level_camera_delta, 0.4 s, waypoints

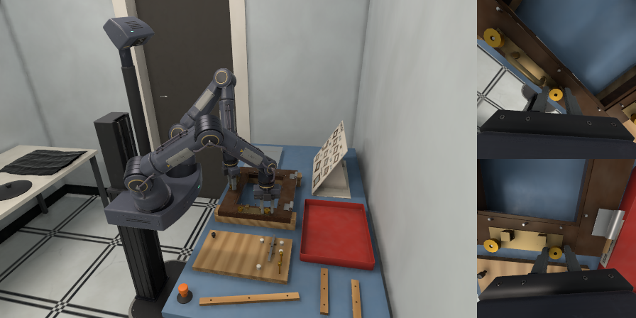R 82 815 1116, 1 100 0, 100 -1 -3, 31. L -74 816 1334, 1 100 1, 44 0 -90, 31. Base. Camera 907, -2 45 89, 100 5 0

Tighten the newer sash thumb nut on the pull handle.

R500500500499406501509 L500499500499395499500 B500500500
